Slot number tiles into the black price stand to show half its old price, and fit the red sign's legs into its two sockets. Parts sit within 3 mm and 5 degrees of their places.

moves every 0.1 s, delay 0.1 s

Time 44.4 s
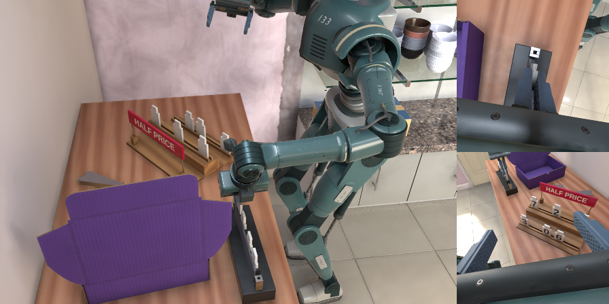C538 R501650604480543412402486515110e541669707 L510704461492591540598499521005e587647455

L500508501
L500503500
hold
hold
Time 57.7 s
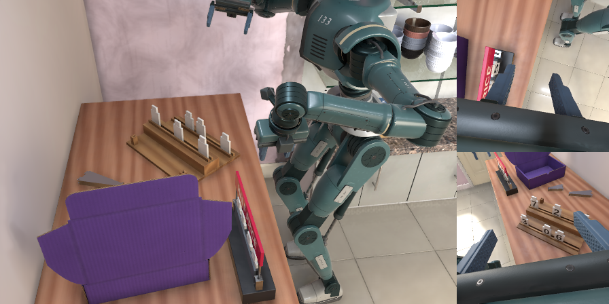C538 R501650604480543412402486515110e541669707 L533673472492593537598500521050e610639456

hold
L501500501
L500500500
hold
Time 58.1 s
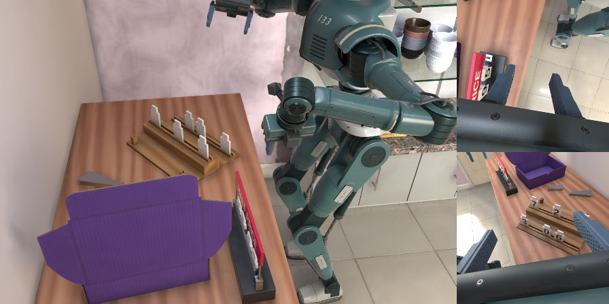C538 R501650604480543412402486515110e541669707 L535673475492592537598500520050e612639456

hold
hold
hold
hold
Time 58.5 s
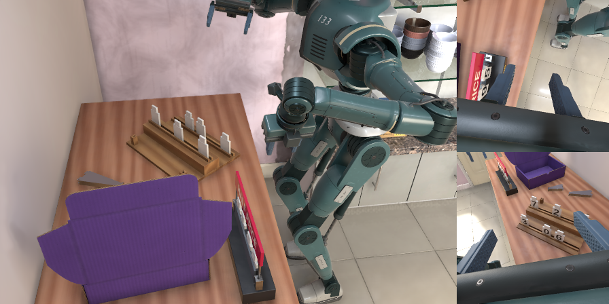C538 R501650604480543412402486515110e541669707 L535673475492592537598500520050e612639456

hold
hold
hold
hold
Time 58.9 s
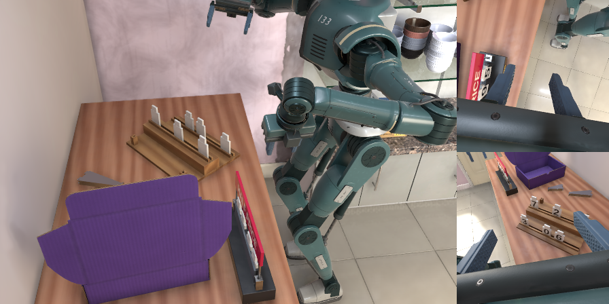C538 R501650604480543412402486515110e541669707 L535673475492592537598500520050e612639456

done
